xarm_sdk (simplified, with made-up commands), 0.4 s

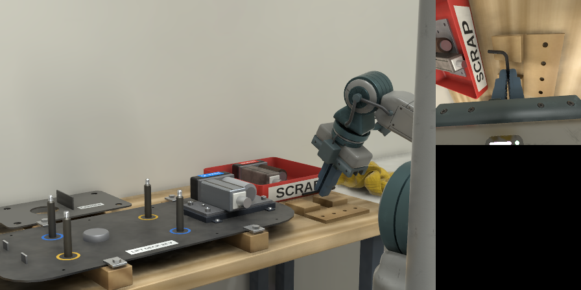R 582 -243 846, 46 7 -88, -88 -12 -47, 4. Camera -496 608 1192, 85 -49 -19, -49 -87 0
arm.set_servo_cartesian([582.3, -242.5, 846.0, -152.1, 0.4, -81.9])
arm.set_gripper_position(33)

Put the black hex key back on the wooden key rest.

arm.set_servo_cartesian([582.0, -243.3, 841.4, -152.1, 0.3, -81.8])
arm.set_gripper_position(0)
